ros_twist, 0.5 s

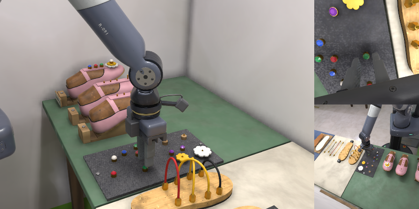R 377 -308 46, 0 0 -100, -26 -97 0, 24. Camera -65 -781 508, 64 63 -44, 71 -70 2

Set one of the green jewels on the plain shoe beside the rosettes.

twist: {linear: {x: 0.000, y: 0.004, z: -0.025}, angular: {x: 0.00, y: 0.00, z: 0.00}}
gripper: {position: 0.024}
